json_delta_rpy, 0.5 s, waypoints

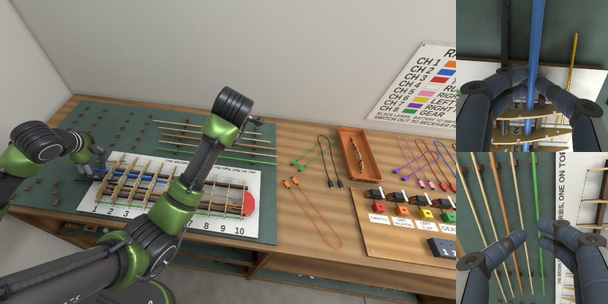R 664 -343 144, 13 3 -99, -97 -19 -13, 11, tips 0 -15 145, 12 13 146, -12 14 147. L 451 53 53, 0 -1 -100, 98 18 0, 6, tips 0 11 146, 12 -12 147, -12 -11 147. Base. Camera 224 -458 650, 59 17 -79, 33 -94 4

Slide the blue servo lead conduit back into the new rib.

{"right": {"position": {"x": -0.1, "y": 0.2, "z": 0.1}, "thumb": {"thumb_x": 0.0, "thumb_y": -0.1, "thumb_z": 0.0}, "index": {"index_x": 0.0, "index_y": 0.1, "index_z": 0.0}, "middle": {"middle_x": 0.0, "middle_y": 0.1, "middle_z": 0.0}}, "left": {"position": {"x": 2.8, "y": -15.4, "z": 0.5}, "rotation": {"roll": -0.2, "pitch": 0.0, "yaw": 0.0}, "grip": 0.00, "thumb": {"thumb_x": 0.0, "thumb_y": -5.2, "thumb_z": -2.1}, "index": {"index_x": 0.0, "index_y": 4.0, "index_z": -1.4}, "middle": {"middle_x": 0.0, "middle_y": 4.9, "middle_z": -1.9}}}
